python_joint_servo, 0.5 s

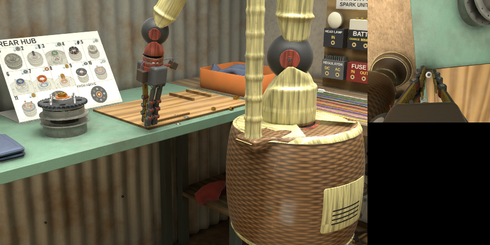R joints -43 -3 33 118 -15 24 -41, 368 274 880, 18 2 -98, 98 11 18, 18. Torso joints 155. Base. Camera -975 1071 1306, 79 -55 -27, -57 -82 -1
arm.servo_j([-0.747, -0.053, 0.577, 2.058, -0.256, 0.426, -0.712])
arm.gripper.move(0.018)
torso.move(0.155)
base.move(0.000, 0.000, 0.000)

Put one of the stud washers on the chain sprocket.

arm.servo_j([-0.664, -0.035, 0.567, 2.047, -0.227, 0.420, -0.821])
arm.gripper.move(0.017)
